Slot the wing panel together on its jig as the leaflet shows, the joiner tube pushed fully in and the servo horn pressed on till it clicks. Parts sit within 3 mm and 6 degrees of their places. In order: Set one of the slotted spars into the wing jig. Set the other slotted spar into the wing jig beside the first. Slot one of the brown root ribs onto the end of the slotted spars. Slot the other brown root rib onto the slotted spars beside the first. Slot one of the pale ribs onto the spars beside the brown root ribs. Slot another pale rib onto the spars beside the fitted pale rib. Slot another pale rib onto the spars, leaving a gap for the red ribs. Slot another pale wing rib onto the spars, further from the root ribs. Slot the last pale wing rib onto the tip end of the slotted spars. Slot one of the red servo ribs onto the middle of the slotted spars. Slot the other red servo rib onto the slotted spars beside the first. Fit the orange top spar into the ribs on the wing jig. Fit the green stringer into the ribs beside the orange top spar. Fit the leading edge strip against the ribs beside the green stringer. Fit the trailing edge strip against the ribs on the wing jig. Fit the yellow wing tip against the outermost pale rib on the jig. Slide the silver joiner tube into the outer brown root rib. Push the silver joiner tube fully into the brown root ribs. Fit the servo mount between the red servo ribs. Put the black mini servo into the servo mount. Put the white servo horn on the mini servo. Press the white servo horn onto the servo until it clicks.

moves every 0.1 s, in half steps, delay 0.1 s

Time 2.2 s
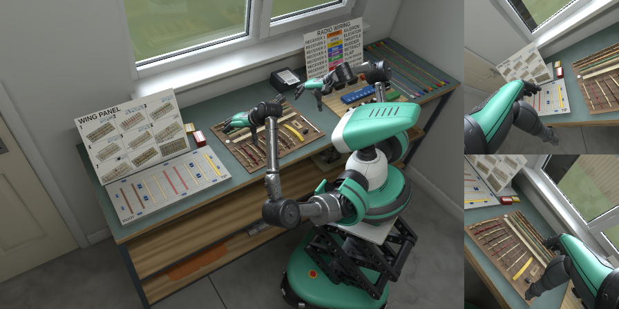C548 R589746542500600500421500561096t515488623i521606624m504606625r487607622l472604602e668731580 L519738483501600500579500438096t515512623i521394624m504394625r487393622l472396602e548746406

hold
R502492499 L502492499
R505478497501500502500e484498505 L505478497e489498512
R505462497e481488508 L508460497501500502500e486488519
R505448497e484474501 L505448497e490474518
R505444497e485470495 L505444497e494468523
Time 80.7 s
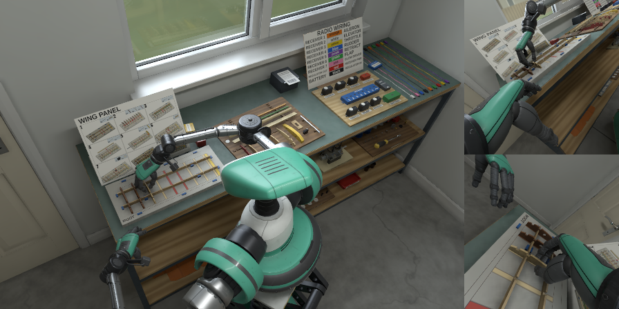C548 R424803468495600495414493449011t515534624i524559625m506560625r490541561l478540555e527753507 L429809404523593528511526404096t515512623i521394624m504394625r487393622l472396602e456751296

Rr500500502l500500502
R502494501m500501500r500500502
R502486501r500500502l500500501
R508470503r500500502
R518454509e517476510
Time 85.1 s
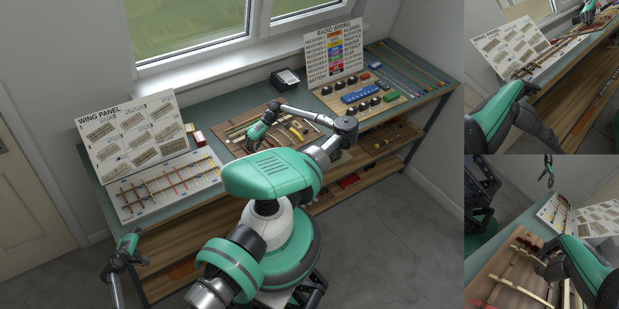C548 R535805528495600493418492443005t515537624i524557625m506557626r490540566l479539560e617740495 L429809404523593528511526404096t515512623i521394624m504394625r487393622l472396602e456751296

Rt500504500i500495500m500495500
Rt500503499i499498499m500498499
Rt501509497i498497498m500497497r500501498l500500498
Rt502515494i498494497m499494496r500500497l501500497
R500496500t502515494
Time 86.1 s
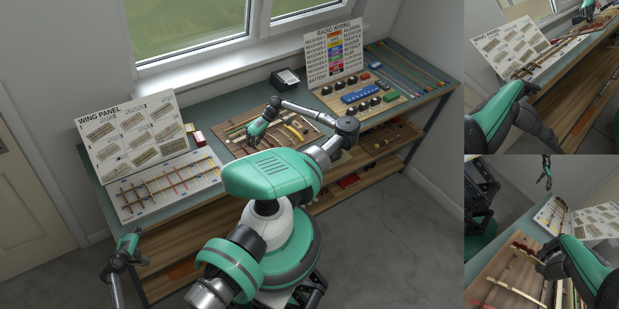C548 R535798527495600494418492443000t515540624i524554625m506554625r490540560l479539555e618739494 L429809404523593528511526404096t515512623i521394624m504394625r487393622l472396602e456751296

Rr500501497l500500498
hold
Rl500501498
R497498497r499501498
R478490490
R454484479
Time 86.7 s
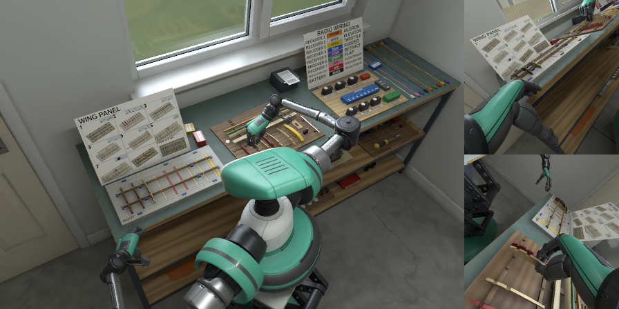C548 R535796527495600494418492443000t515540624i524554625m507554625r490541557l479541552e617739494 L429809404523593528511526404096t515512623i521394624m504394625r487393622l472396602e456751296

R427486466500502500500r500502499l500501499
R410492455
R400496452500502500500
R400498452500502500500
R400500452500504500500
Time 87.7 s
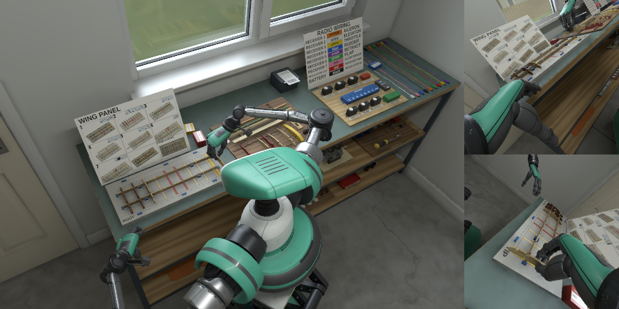C548 R491794504496600493416493446000t515540624i524554625m507554625r490543556l478542551e594745511 L429809404523593528511526404096t515512623i521394624m504394625r487393622l472396602e456751296

R400498454500504500500
R400500452
R400498452
R400500452502502501500e401502509
R400500452502504501500
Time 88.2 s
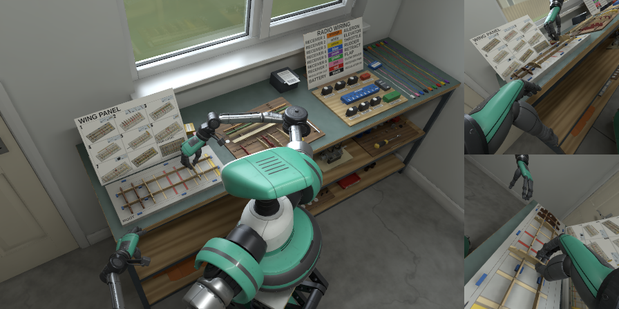C548 R465794491496600493415493447000t515540624i524554625m507554625r490543556l478542551e569749517 L429809404523593528511526404096t515512623i521394624m504394625r487393622l472396602e456751296

R402498452
R406500454
R413504458500502500500
R434508470
R459510483e460498488
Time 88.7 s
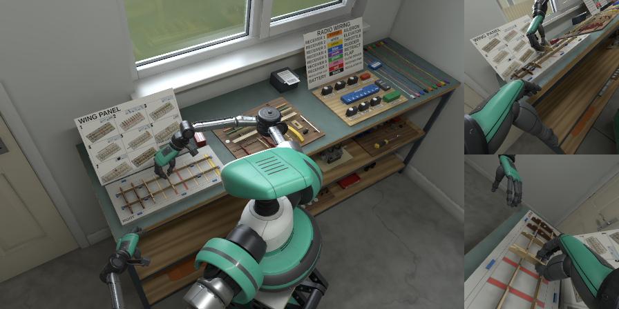C548 R440794477497600494414494449000t515540624i524554625m507554625r490543556l478542551e543750514 L429809404523593528511526404096t515512623i521394624m504394625r487393622l472396602e456751296

R479510493
R490506499
R498504499
hold
hold
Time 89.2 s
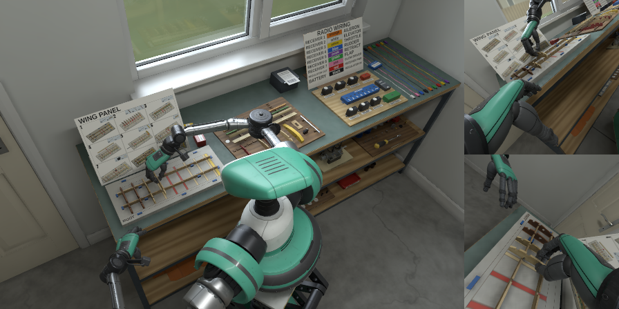C548 R434797474497600494414494449000t515540624i524554625m507554625r490543556l478542551e537750512 L429809404523593528511526404096t515512623i521394624m504394625r487393622l472396602e456751296

hold
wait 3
R500508500501502503500
R499516497
R501522498501502503500
R500520500
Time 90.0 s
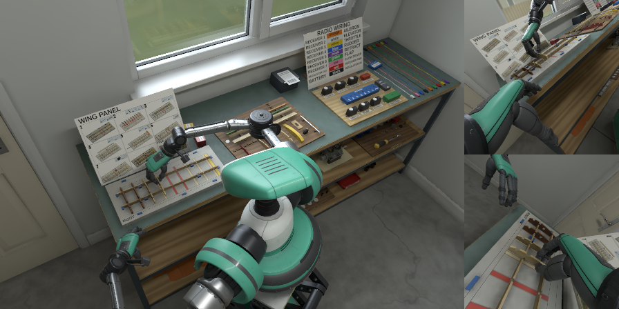C548 R434799474495600494413493450000t515540624i524554625m507554625r490543556l478542551e537750512 L429809404523593528511526404096t515512623i521394624m504394625r487393622l472396602e456751296

R500518500
R500514500
R502510501
R500504500
hold
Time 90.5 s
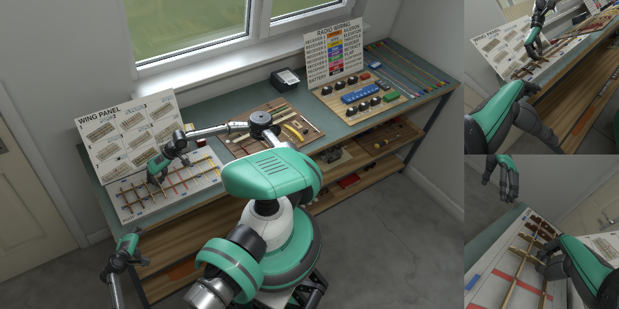C548 R434803474495600495413493451000t515540624i524554625m507554625r490543556l478542551e537752512 L429809404523593528511526404096t515512623i521394624m504394625r487393622l472396602e456751296

hold
hold
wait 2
Rt501507498i499496499m499496498
Rt501500500i500499500m500499500
Rt500499500i500501500m500501500
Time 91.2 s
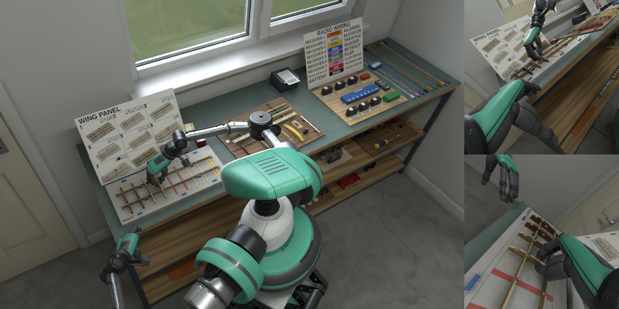C548 R434803474495600495413493451000t515539624i524554625m507554625r490543556l478542551e537752512 L429809404523593528511526404096t515512623i521394624m504394625r487393622l472396602e456751296

Rt500499500i500502500m500502500
Rt500498500i500503500m500503500
Rt500498500i500503500m500503500
Rt500497500i500503500m500503500
Ri500503500m500503500r500498504l500499504
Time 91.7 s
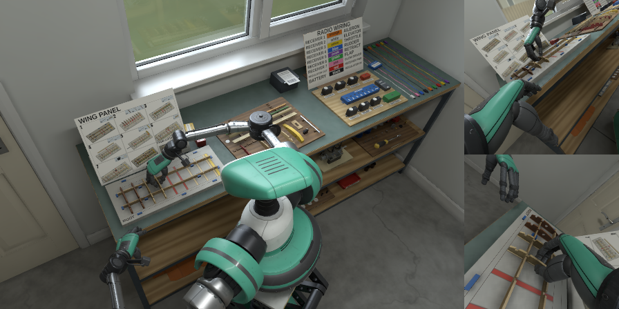C548 R434803474495600495413493451007t515536624i524557625m507558625r490543556l478542551e537752512 L429809404523593528511526404096t515512623i521394624m504394625r487393622l472396602e456751296

Rt500498500l500499503
Rr500498507l501498506
Rt500499500i499501500r500500504l500500503
Rr500500503l500500503
Rr500500502l500500502
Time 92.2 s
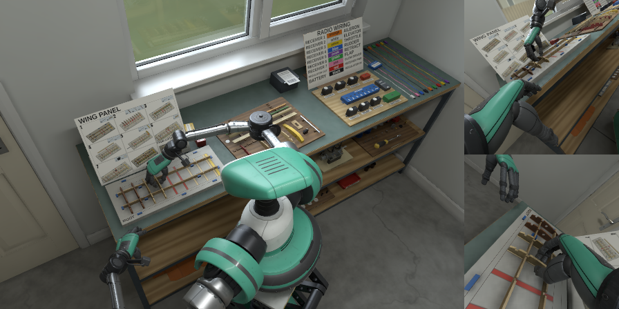C548 R434803474495600495413493451012t515534624i523560625m507560625r490541563l478540557e537752512 L429809404523593528511526404096t515512623i521394624m504394625r487393622l472396602e456751296

Rr500500502
R502494501r500500502
R502484501r500500502l501500501
R506470502
R516458508r500499501
R539456520500498500500l500499501
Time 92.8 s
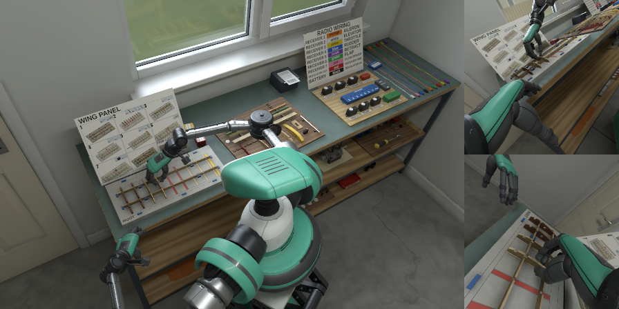C548 R435797475495600495413493451012t515534624i523560625m507560625r490541566l479540559e539750513 L429809404523593528511526404096t515512623i521394624m504394625r487393622l472396602e456751296

R568464535e570482519
R588478544500498500500e591486520
R597488550e599492514
R599498550498498499500e602500507
R597500550e603496498
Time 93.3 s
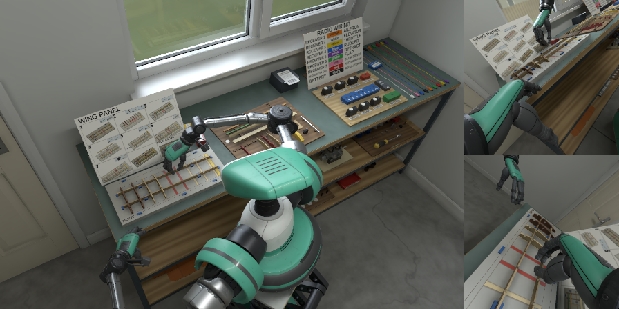C548 R454792485494600495414492450012t515534624i523560625m507560625r490540566l479539560e556748517 L429809404523593528511526404096t515512623i521394624m504394625r487393622l472396602e456751296

R598502548500496500500
R598500548
R599500550
R599502550499498497500
R599502550
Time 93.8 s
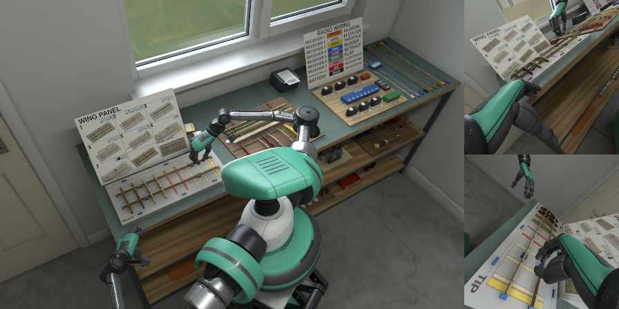C548 R479792499493600495415492448012t515534624i523560625m507560625r490540566l479539560e582746515 L429809404523593528511526404096t515512623i521394624m504394625r487393622l472396602e456751296

R597500550499498497500
R597500550
R599500550501496498500
R599500550
R597500550e552494461
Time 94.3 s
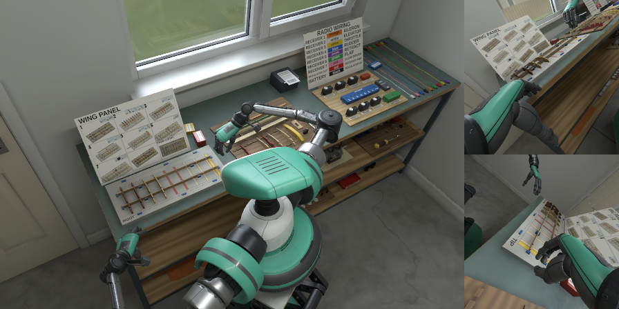C548 R504792513494600494416492446012t515534624i523560625m507560625r490540566l479539560e603742506 L429809404523593528511526404096t515512623i521394624m504394625r487393622l472396602e456751296

R597500550498498499500
R597500550
R597500550499498497500
R597500550501498498500
R596504547
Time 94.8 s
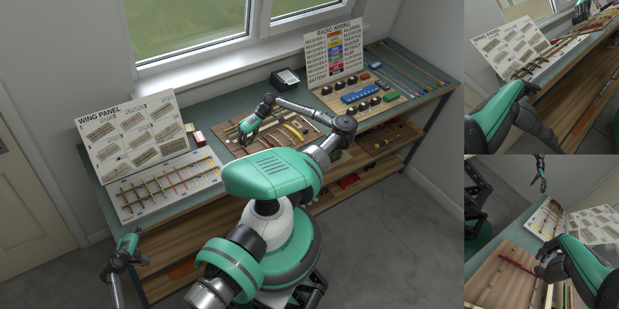C548 R529792526494600494417491445012t515534624i523560625m507560625r490540566l479539560e615740496 L429809404523593528511526404096t515512623i521394624m504394625r487393622l472396602e456751296

R590512545501498498500
R572518536
R547522523499498497500
R526522511
R511516506
